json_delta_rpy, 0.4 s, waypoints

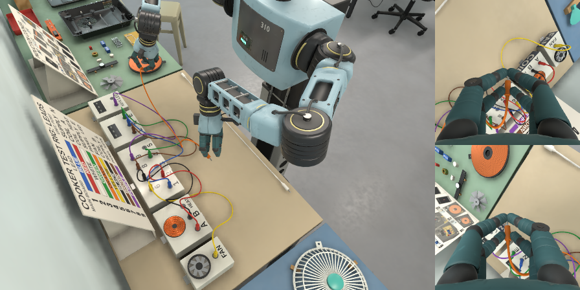R 361 -340 194, 6 -36 -93, -58 75 -33, 0, tips 18 -7 131, 19 6 131, -19 12 132, -19 -11 132. L 369 149 197, 13 30 -95, 68 67 30, 0, tips 19 6 131, 19 -7 131, -19 -11 132, -19 11 132. Base. Camera 664 572 912, -36 -48 -80, -83 55 4

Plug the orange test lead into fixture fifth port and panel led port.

{"right": {"position": {"x": 76.2, "y": -34.6, "z": -15.3}, "rotation": {"roll": 20.0, "pitch": -15.2, "yaw": -18.5}, "thumb": {"thumb_x": 0.0, "thumb_y": 4.3, "thumb_z": -1.7}, "index": {"index_x": 0.0, "index_y": -6.6, "index_z": -2.7}, "middle": {"middle_x": 0.0, "middle_y": -9.7, "middle_z": -3.5}, "ring": {"ring_x": 0.0, "ring_y": 9.2, "ring_z": -3.2}}, "left": {"position": {"x": 58.4, "y": -133.0, "z": -16.0}, "rotation": {"roll": -22.0, "pitch": -13.0, "yaw": 15.8}, "thumb": {"thumb_x": 0.0, "thumb_y": -2.8, "thumb_z": -1.2}, "index": {"index_x": 0.0, "index_y": 4.9, "index_z": -2.1}, "middle": {"middle_x": 0.0, "middle_y": 8.7, "middle_z": -3.2}, "ring": {"ring_x": 0.0, "ring_y": -9.6, "ring_z": -3.6}}, "base": {"forward": 0.0, "left": -0.1, "turn_left": 0.0}}
